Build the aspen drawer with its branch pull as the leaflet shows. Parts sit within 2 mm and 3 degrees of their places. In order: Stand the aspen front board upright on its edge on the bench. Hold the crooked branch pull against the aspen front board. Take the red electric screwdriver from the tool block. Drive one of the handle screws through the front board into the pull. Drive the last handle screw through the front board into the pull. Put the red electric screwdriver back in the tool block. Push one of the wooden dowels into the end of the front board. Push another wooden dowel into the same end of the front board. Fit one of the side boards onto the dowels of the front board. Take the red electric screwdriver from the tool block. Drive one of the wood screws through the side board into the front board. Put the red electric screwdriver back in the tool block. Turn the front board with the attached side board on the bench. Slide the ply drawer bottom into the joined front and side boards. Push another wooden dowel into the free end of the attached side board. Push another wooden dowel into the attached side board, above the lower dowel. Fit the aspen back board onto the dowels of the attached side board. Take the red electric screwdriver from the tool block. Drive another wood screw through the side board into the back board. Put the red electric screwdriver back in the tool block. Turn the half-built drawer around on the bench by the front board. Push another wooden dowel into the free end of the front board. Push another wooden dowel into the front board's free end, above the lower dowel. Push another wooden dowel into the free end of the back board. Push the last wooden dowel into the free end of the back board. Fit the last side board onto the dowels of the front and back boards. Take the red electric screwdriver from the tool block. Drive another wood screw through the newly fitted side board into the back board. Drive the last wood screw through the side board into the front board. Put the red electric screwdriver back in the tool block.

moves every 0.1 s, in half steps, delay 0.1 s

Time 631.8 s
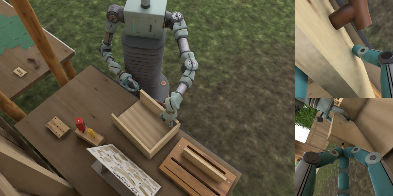C559 R480812463570509429493600506001t500491646i507504646m493504646e412824568 L535822404500600500571500570033t500523647i521488647m478487647e565754468

Rt500508495i490495494m509495495 L498526502t500487493i485509491m515508492
L498526502t500469479i468520471m531519473
L499524504t500457464i458526450m540525452
L499526504t500456463i468525460m531525461
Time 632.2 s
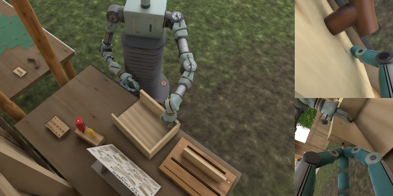C559 R480811463570509429493600506001t500491646i507504646m493504646e412824568 L535826404500600500571500570013t500521646i507491642m493491642e564757468

L498528502t500455462i469527461m530526463
Lt500457465i466526457m533525459
hold
hold
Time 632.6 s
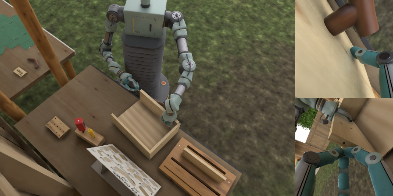C559 R480811463570508429493600505001t500491645i507504646m492504646e412824568 L535826404500600500571500570010t500520645i505492640m495491640e563757468

hold
L501528504
hold
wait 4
R504498497
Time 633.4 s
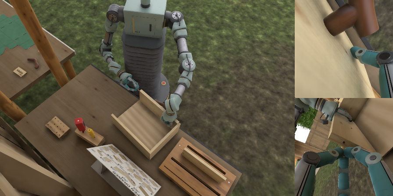C559 R480811463570509429493600506001t500491645i507504646m492504646e412824567 L535826404500600500571500570010t500520645i504492641m495491640e562757468

R505500493
R507500491
R508502488
R508502487
R508502487
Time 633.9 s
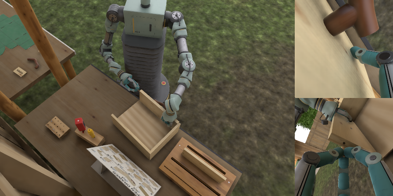C559 R481811462570508429494600506001t500491645i507504646m492504646e413824566 L535826404500600500571500570010t500520645i504492641m495491640e562757468

R508502488
R509500490
R509500490
R509500490
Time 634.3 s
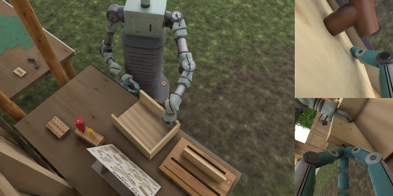C559 R482812461570509429493600506001t500491645i507504646m492504646e414824565 L535826404500600500571500570010t500520645i504492641m495491640e562757468

R509500490
R509500490
R511498490
R512498488
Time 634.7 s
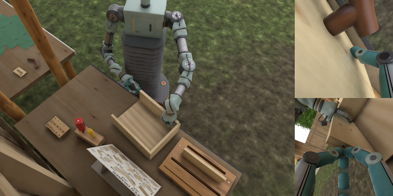C559 R482812460570509429493600506001t500492645i507504646m493504646e415824564 L535826404500600500571500570010t500520645i504491641m495491640e562757468

R516498485
R516498485t500506497i491493494m509494494
R514498486
R512498490
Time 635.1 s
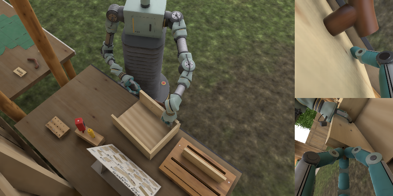C559 R483812458570509429494600506001t500492645i507505646m492505646e416825563 L535826404500600500571500570010t500520645i504491641m495491640e562757468

hold
R509500494
R507500495t500505498i489495494
hold
